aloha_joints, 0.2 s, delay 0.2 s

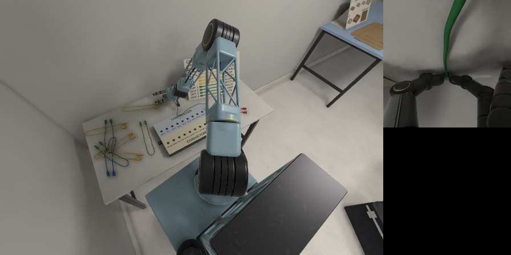R joints 42 69 25 101 2 -25 -117, 830 -255 9, 68 -7 -73, 22 97 11, 9, tips 0 -18 157, 30 124 158, 0 14 160, -30 124 157. Torso joints 633. Base. Head -37 58. Camera -6 161 970, 43 -32 -85, -60 -80 0
[0.728, 1.203, 0.436, 1.754, 0.030, -0.442, -2.042, 0.06, 0.000, -0.018, 0.157, 0.030, 0.124, 0.158, 0.000, 0.014, 0.160, -0.030, 0.124, 0.157, 0.633, 0.000, 0.000, 0.000, -0.646, 1.009]

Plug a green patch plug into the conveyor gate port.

[0.712, 1.206, 0.420, 1.751, 0.036, -0.451, -2.049, 0.00, 0.000, -0.005, 0.150, 0.030, 0.110, 0.168, 0.000, -0.008, 0.146, -0.030, 0.111, 0.168, 0.632, 0.000, 0.000, 0.000, -0.645, 1.009]
